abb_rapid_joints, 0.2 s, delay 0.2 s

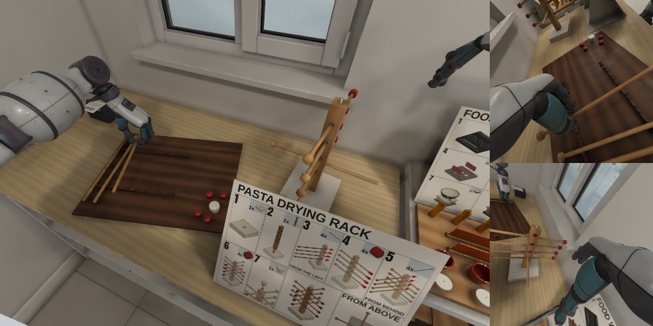R joints 95 61 -53 106 86 -76 3, 714 -286 423, 0 0 -100, 78 62 0, 119, tips 21 -14 152, 30 130 153, 6 130 155. L joints 63 59 -34 71 89 -86 -77, 688 577 103, -5 21 -98, -24 95 22, 5, tips 22 -44 153, 34 -70 155, 9 -69 155. Torso joints 483. Base. Head 17 48. Camera 189 23 685, 64 19 -74, 29 -96 0
T_ROB_R: MoveAbsJ [94.9,61.3,-52.6,105.8,86.0,-76.0,2.6], vmax, fine, tool0;
T_ROB_R: g_MoveTo 119.0;
T_ROB_R: Set_thumb [21.3,-13.5,151.6];
T_ROB_R: Set_index [29.8,129.8,153.4];
T_ROB_R: Set_middle [5.5,130.3,154.5];
T_ROB_L: MoveAbsJ [62.8,59.0,-34.2,71.1,88.6,-85.8,-76.5], vmax, fine, tool0;
T_ROB_L: g_MoveTo 4.7;
T_ROB_L: Set_thumb [21.6,-44.2,153.3];
T_ROB_L: Set_index [33.7,-69.6,154.5];
T_ROB_L: Set_middle [9.0,-69.0,154.6];
Set_torso [482.9];
Set_base [0.0,0.0,0.0];
Set_head [16.7,47.8];

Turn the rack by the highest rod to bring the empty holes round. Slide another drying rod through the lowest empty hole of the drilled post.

T_ROB_R: MoveAbsJ [95.0,61.3,-52.5,105.9,86.0,-76.0,2.6], vmax, fine, tool0;
T_ROB_R: g_MoveTo 118.9;
T_ROB_R: Set_thumb [21.7,-13.2,151.7];
T_ROB_R: Set_index [29.5,129.9,153.5];
T_ROB_R: Set_middle [5.1,129.9,154.5];
T_ROB_L: MoveAbsJ [66.1,57.9,-35.2,83.0,83.8,-81.9,-46.9], vmax, fine, tool0;
T_ROB_L: g_MoveTo 0.0;
T_ROB_L: Set_thumb [23.4,-59.9,148.4];
T_ROB_L: Set_index [32.2,-63.2,152.5];
T_ROB_L: Set_middle [8.2,-60.7,150.9];
Set_base [0.0,-0.1,0.0];
